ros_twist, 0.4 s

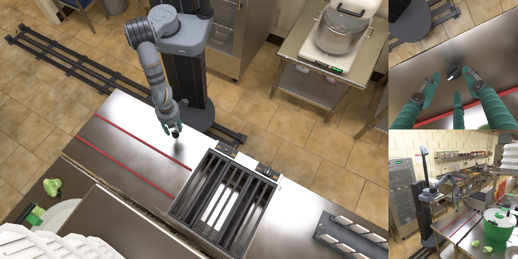R 480 129 951, -1 -1 -100, 0 100 -1, 51. Base. Camera 975 455 2072, -41 -18 -89, -25 97 -8

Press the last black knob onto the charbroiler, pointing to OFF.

twist: {linear: {x: -0.001, y: 0.003, z: -0.040}, angular: {x: 0.00, y: 0.00, z: 0.00}}
gripper: {position: 0.051}
cmd_vel: {linear: {x: 0.000, y: 0.000}, angular: {z: 0.000}}
